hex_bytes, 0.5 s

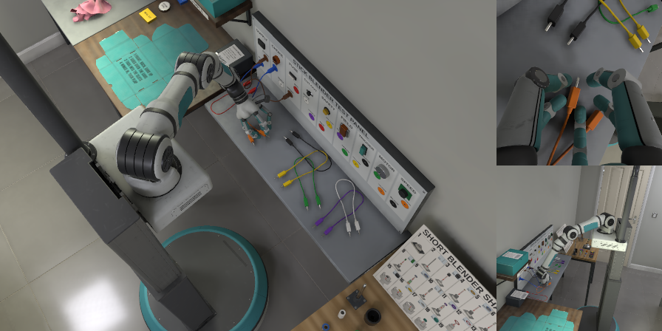R -66 1665 1001, 47 73 -50, -85 21 -48, 42, tips 0 -30 147, 28 -9 147, 18 24 147, -15 24 146, -26 -9 146. Base. Camera 1692, -6 89 45, 100 7 0

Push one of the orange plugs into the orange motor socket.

7F37FF80E800800800DA68008637F479981C7F67C27AE7F68437AC7F686E8207F6800800800
